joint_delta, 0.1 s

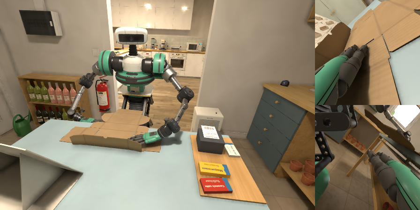R joints -14 51 -8 91 118 -71 -112, 278 -252 655, 1 45 -89, 3 89 45, 29, tips 56 104 75, 27 143 97, 4 153 102, -18 145 98, -40 123 85. L joints 47 44 -46 74 106 -63 -78, 536 184 753, 6 -24 -97, -16 95 -25, 36, tips 55 -104 74, 27 -149 89, 5 -161 92, -17 -150 90, -40 -124 84. Torso joints 219. Base. Camera 1177 302 1341, -90 -8 -43, -11 99 4

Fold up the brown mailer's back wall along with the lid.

R515484451559464565551499t500500500m500499500r500500500l500500500 L516490471490459499531485t500500501i499509511m499508512r499508509l500502501 B500500500
